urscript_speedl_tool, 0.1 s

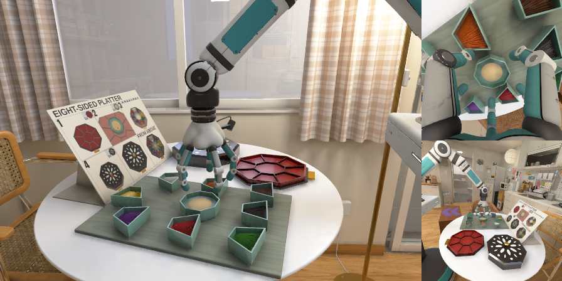R -20 305 655, 0 100 0, -17 1 -99, 108, tips 0 -62 147, 59 -19 147, 37 50 147, -37 50 147, -59 -19 147. Base. Camera 1138, -1 30 95, 100 2 0

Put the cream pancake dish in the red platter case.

speedl(in_tool([-0.018, 0.030, -0.001, 0.00, 0.00, 0.00]), a=5)
rq_move(79)
set_thumb([0.000, 0.000, 0.000])
set_index([0.000, 0.000, 0.000])
set_middle([0.000, 0.000, 0.000])
set_ring([0.000, 0.000, 0.000])
set_little([0.000, 0.000, 0.000])
set_base([0.000, 0.000, 0.00])
